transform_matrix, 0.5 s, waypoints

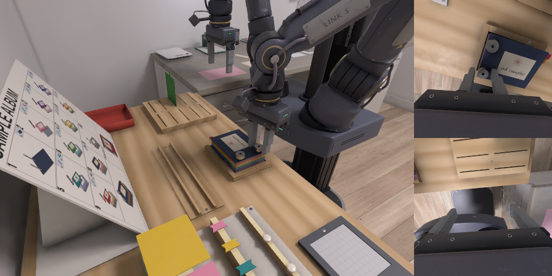R 308 -129 162, 0 0 -100, 0 -100 0, 110. L 392 211 64, -1 0 -100, 22 -98 0, 33. Base. Camera 722 581 413, -37 -74 -56, -89 46 -2
right matrix: 1.000 0.000 -0.002 0.308 0.000 -1.000 -0.001 -0.129 -0.002 0.001 -1.000 0.162; gripper: 0.110
left matrix: 0.975 0.221 -0.005 0.392 0.221 -0.975 -0.001 0.211 -0.005 0.000 -1.000 0.064; gripper: 0.033
base: 0.000 0.000 0.000

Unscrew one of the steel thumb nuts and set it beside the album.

right matrix: 1.000 0.000 0.002 0.308 0.000 -1.000 0.000 -0.129 0.002 0.000 -1.000 0.162
left matrix: 0.928 -0.371 -0.006 0.392 -0.371 -0.928 0.002 0.211 -0.006 0.001 -1.000 0.065
